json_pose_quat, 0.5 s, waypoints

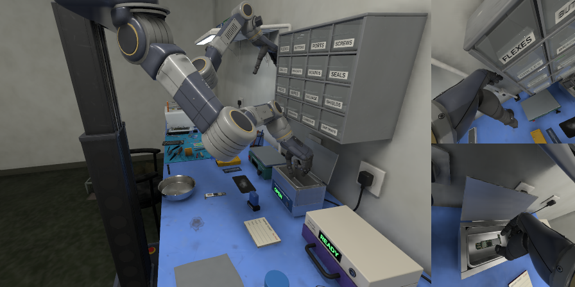R 537 -194 878, 0 5 -100, 80 -61 -3, 14, tips 15 26 125, 15 67 125, 6 43 75, -10 40 66, -21 39 59. L 533 84 1205, 0 0 -100, -100 0 0, 96, tips 15 12 123, 21 -106 124, 4 -106 125, -13 -107 122, -28 -104 102. Camera 133 -798 1259, 17 91 -37, 98 -20 -3
{"right": {"position": [0.537, -0.194, 0.878], "rotation": [0.024, -0.896, -0.444, -0.011], "gripper": 0.014, "thumb": [0.015, 0.026, 0.125], "index": [0.015, 0.067, 0.125], "middle": [0.006, 0.043, 0.075], "ring": [-0.010, 0.040, 0.066], "little": [-0.021, 0.039, 0.059]}, "left": {"position": [0.533, 0.084, 1.205], "rotation": [0.000, 0.707, -0.707, -0.002], "gripper": 0.096, "thumb": [0.015, 0.012, 0.123], "index": [0.021, -0.106, 0.124], "middle": [0.004, -0.106, 0.125], "ring": [-0.013, -0.107, 0.122], "little": [-0.028, -0.104, 0.102]}}

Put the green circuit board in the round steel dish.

{"right": {"position": [0.541, -0.194, 0.817], "rotation": [0.021, -0.912, -0.410, -0.009], "index": [0.015, 0.068, 0.126]}, "left": {"rotation": [0.000, 0.707, -0.707, -0.001]}}
